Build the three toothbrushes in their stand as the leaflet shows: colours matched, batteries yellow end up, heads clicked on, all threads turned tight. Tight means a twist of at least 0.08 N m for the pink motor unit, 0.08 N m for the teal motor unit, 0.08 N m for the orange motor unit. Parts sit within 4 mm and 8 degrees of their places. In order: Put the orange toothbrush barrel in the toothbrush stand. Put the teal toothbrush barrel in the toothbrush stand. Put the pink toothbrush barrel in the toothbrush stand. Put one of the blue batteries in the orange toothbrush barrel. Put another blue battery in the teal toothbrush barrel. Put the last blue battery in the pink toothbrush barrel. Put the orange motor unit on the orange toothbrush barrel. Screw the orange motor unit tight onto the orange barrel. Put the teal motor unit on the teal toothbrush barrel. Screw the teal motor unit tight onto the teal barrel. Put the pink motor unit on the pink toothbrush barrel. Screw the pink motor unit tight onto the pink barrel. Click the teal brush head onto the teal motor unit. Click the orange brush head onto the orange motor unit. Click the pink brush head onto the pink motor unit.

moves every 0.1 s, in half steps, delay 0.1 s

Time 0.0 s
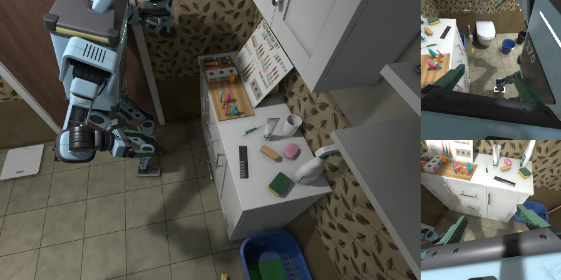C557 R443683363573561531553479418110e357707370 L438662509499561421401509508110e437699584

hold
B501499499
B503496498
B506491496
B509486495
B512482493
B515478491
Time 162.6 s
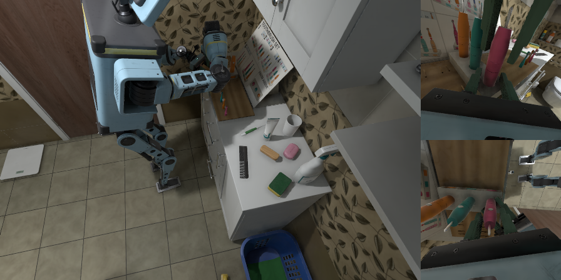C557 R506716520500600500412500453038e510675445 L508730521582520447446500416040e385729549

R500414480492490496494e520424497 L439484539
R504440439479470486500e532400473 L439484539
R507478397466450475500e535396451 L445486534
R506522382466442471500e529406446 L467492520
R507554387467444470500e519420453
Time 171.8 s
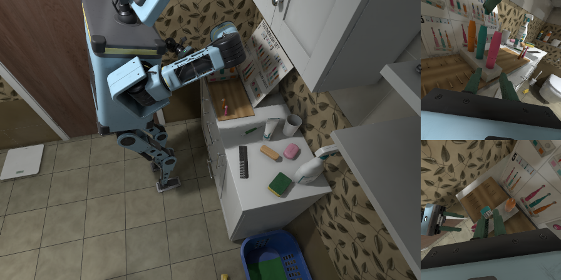C557 R522699524512581557597503476013e519624421 L491726532583520447446500416040e368722556

R500510500
hold
hold
R502496499
R500486497
R497480490500500497500
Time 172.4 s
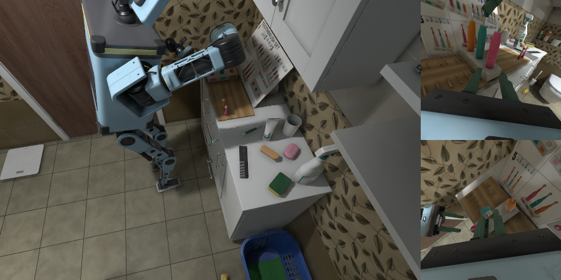C557 R522700524512581557597503476013e519624422 L490726532583520447446500416040e368722556

R492482479502500496500
R488488471505500496500
R487492470505500496500
R491498482
hold
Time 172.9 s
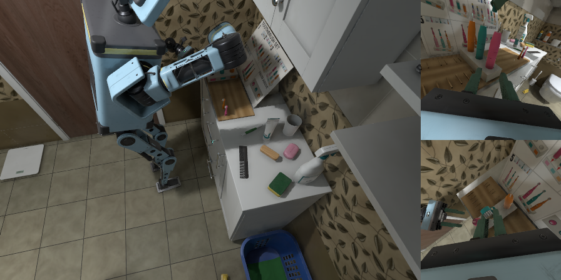C557 R520696518515579559597500476013e518621416 L490726532583520447446500416040e368722556

R500500500
hold
hold
hold
R508504521497500502500
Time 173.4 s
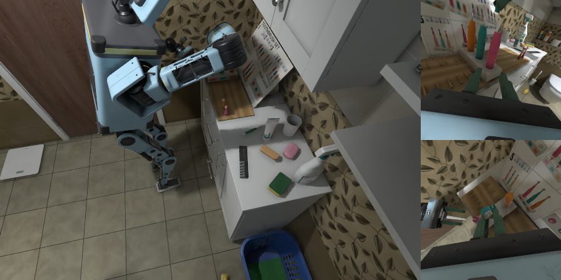C557 R520695517515579560597500476013e519620415 L490726532583520447446500416040e368722556

R516510538495500506500
R513514533
R506516515500502503500e499508518
R501516504
R500516500500500500500
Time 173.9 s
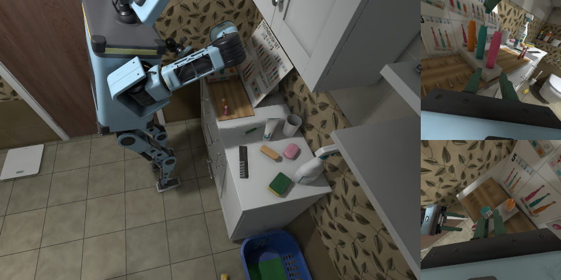C557 R522698524512581558597503475013e518623421 L491726532583520447446500416040e368722556

hold
hold
R500514500
R500522500
R499530498
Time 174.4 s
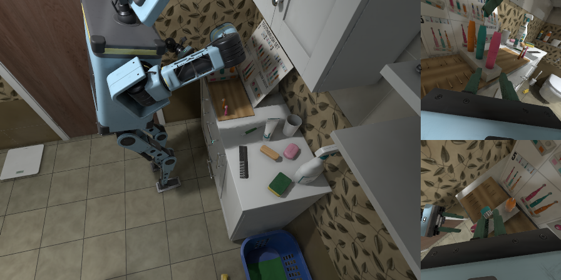C557 R522700524512580558597503475013e519624422 L490726532583520447446500416040e368722556

R498538497
R498548497
R499554496
hold
R499538496
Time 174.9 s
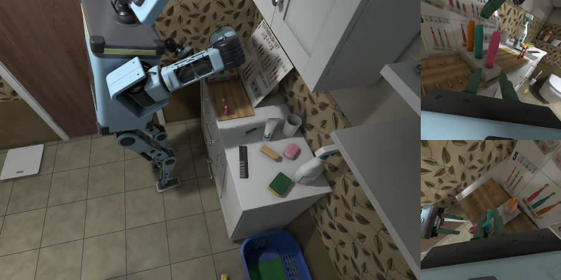C557 R522702524513578561597503476013e519626422 L490726532583520447446500416040e368722556

R499532496
hold
R498532494490500503500
R498538494
R498546494488500504500
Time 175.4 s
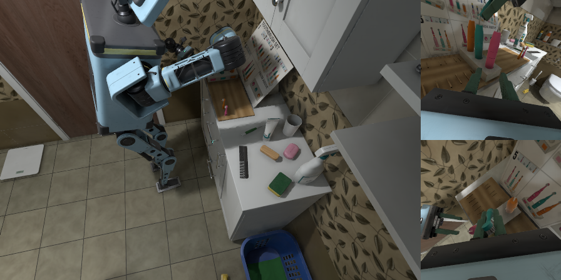C557 R522703524513578561597503476013e519627422 L490726532583520447446500416040e368722556

R497554492485500504500
R499544496488500504500e497510522
R498530497492500503500e498506514
R498534497
hold
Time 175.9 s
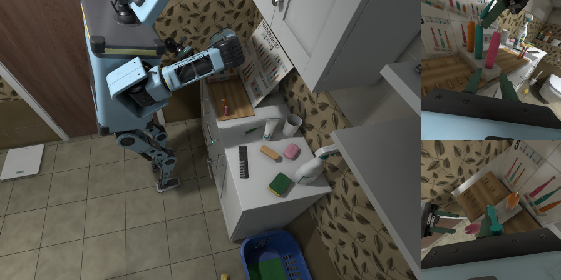C557 R522708524511581557597504476000e519628424 L490726532583520447446500416040e368722556

R504502502500500500500
hold
hold
hold
R498504501498500501500
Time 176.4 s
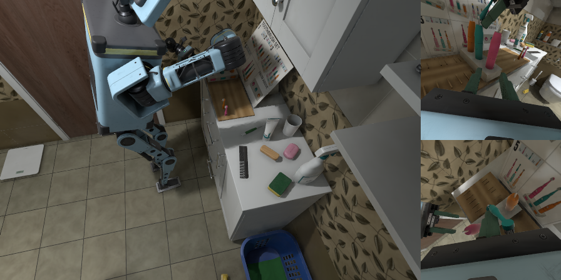C557 R522708524512581558597504476000e520628424 L491725532583520447446500416040e368722557

hold
hold
hold
hold
hold
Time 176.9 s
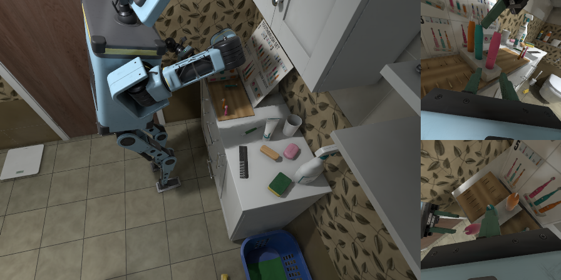C557 R522708524511581557597504476000e519628424 L490725532583520447446500416040e368722557

hold
hold
hold
R500490493
R498474484500500500528
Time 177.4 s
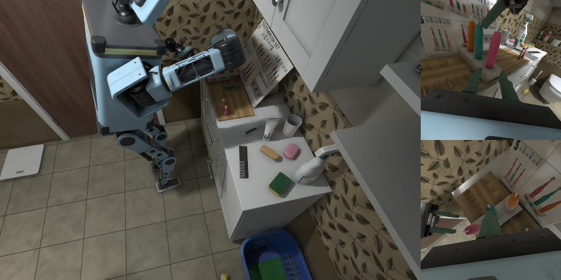C557 R522708524511581557597504476000e519628424 L490725532583520447446500416040e368722556

R496450475498502501500
R496442465494506502500
R508460464481520504500e482452493
R519488468467536510500e479464526
R525512474462546516500
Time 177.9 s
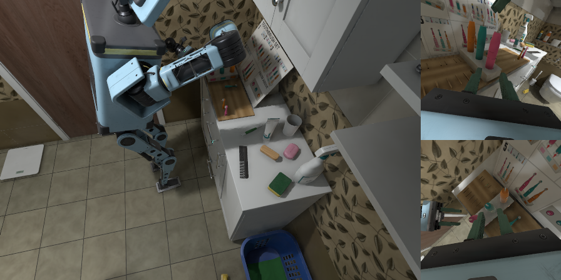C557 R523696516514587548594503466028e518619418 L491725532583520447446500416040e368722556

R525530474460548520500
R524536472461548522500
R521542472464548525500
R518546474467548530500
R516548475470548533500
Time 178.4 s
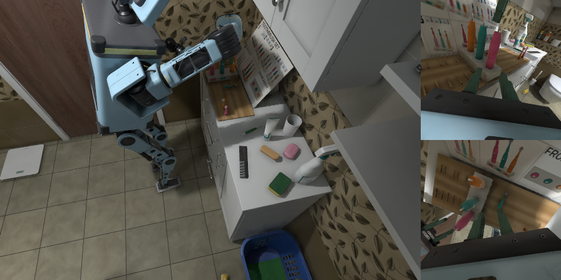C557 R528705508506599509569502427028e515622431 L490726532583520447446500416040e368722556

R515548476474548535500
R513546478477548535500
R513544480481548537500
R511546484483546538500
R509552488490534530500
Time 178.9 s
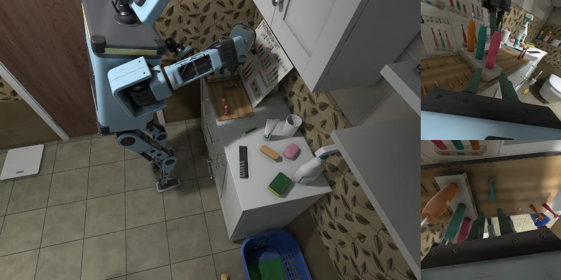C557 R532717503470595491529501404028e516641440 L490726532583520447446500416040e368722556

R505552494496520518500
R503534498498510507500
hold
hold
hold
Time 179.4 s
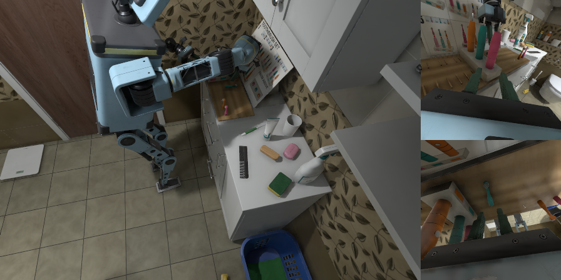C557 R533726502458590493516500401028e514654445 L490725532583520447446500416040e368722556

R498524497502502499500
R492546496503504498500
R489550496
R492540499
R492536499
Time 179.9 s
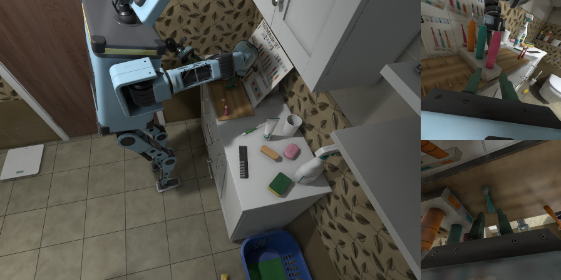C557 R531734501459591495514501401028e515657443 L491726532583520447446500416040e368722556

R492530499
R496518498
R499506498500502500472
hold
hold
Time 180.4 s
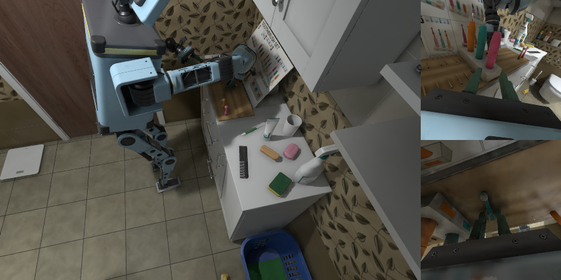C557 R530739500459591495513500401016e515661443 L490726532583520447446500416040e368722556

hold
R501496502
R507468502500498497500
R511440502501494494500
R503430498502482483500e512420479
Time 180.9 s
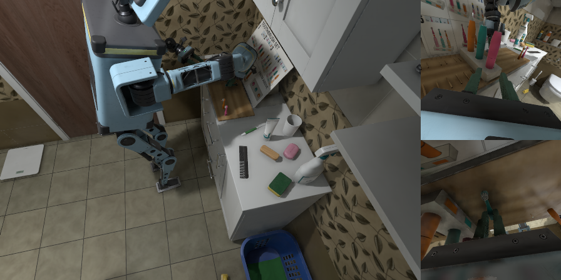C557 R531735501460592495514501401012e515659442 L491726532583520447446500416040e368722556

R488434494507468472500
R481430494511460464500
R478426497514456462500
R476426498518454461500
R476428501522454463500
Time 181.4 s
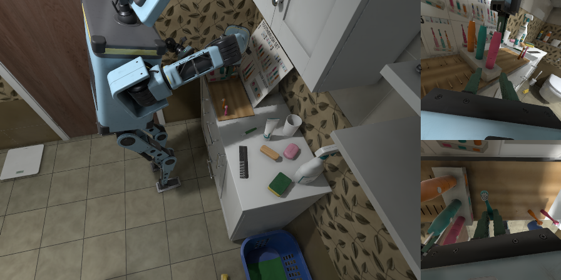C557 R527715500491600496546500411012e517633434 L490726532583520447446500416040e368722556

R478432504526454465500
R481438504529454468500
R485446506530454470500
R488452511534454472500
R492460513538454477500
